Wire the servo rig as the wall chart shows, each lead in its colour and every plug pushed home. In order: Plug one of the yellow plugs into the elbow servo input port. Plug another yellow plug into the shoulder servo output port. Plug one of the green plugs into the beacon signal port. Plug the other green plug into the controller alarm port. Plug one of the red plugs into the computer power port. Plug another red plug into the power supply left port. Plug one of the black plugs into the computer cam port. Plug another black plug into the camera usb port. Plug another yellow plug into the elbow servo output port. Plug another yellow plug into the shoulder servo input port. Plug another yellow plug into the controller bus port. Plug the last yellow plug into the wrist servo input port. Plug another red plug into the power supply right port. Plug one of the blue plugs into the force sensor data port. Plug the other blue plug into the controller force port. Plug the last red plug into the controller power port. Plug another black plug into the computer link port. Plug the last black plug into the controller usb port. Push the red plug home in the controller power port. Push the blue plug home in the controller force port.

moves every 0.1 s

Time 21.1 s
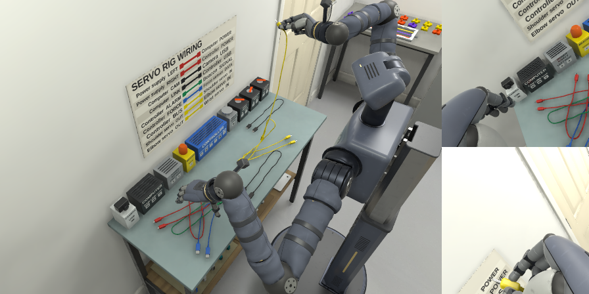C547 R554644541410532528530500596000t516536623i516558624m507545563r490543556l478542551e651639552 L482713390500600500582500442096t515512623i521394624m504394625r487393622l472396602e536724337

R525522537499504496500e529525518
R522527534499504496500e524526517
R518534532499504496500e519527516
R513540527498504496500e513525514
R509543523498504495500e508523512
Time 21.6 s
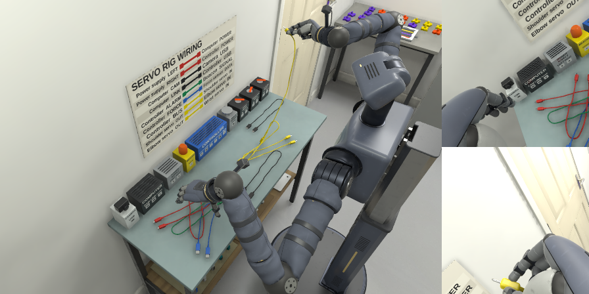C547 R566661560414539533536499593000t516536623i516558624m507545563r490543556l478542551e664654561 L482713390500600500582500442096t515512623i521394624m504394625r487393622l472396602e536724337

R506545519499504495500e503520511
R504547517498504495500e499517509
R503547516498504495500
R503548516498504495500
R504548516498504494500
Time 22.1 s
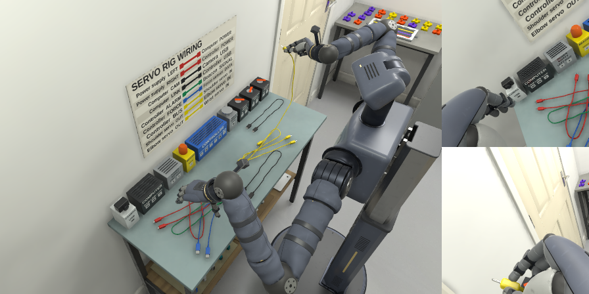C547 R568688570421548538543498590000t516536623i516558624m507545563r490543556l478542551e664664567 L482713390500600500582500443096t515512623i521394624m504394625r487393622l472396602e536724337

R504548516497504494500e495513506
R503547516497504494500
R503547516498504493500
R503547516497504493500e492521509
R503547516497504494500
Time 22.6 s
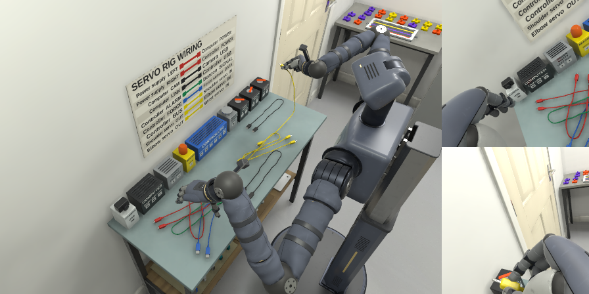C547 R570715579431559541549497587000t516536623i516558624m507545563r490543556l478542551e660673571 L482713390500600500582500443096t515512623i521394624m504394625r487393622l472396602e536724337

R503548516497504493500e492520508
R503547516496503493500e492521506
R503547516496503493500e491518505
R503547516496504493500e489520505
R502548516496504493500
